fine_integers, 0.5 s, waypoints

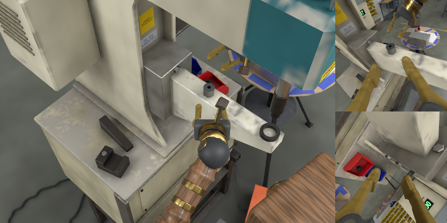R 533 -83 365, 55 36 -76, 60 46 65, 46. L 361 106 442, 68 -57 -46, -64 -77 0, 46. Camera -105 572 1355, 48 -33 -81, -61 -79 -3
53311,-8262,36549,12012,23722,8582,4629,36108,10592,44171,22670,-8256,13828,4627

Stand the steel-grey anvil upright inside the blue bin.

46098,-3096,42093,-621,24467,5668,4629,36098,10593,44183,22668,-8257,13833,4627
